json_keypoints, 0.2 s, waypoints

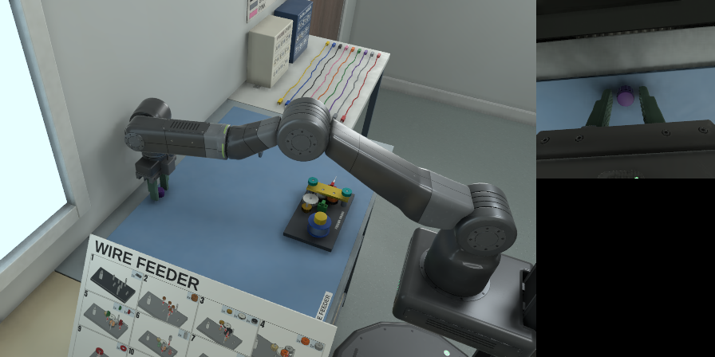R 816 104 873, 0 0 -100, 1 -100 0, 36. Base. Camera 253 843 1688, 26 -72 -64, -92 -39 7
{"arm": {"points": [816.8, 103.7, 993.2, 816.3, 131.8, 873.2, 816.7, 75.9, 873.1]}, "base": [0.0, 0.0, 0.000]}

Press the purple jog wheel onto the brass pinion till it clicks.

{"arm": {"points": [816.6, 103.4, 993.4, 816.4, 119.2, 873.4, 816.7, 88.3, 873.4]}, "base": [0.0, -0.1, 0.000]}
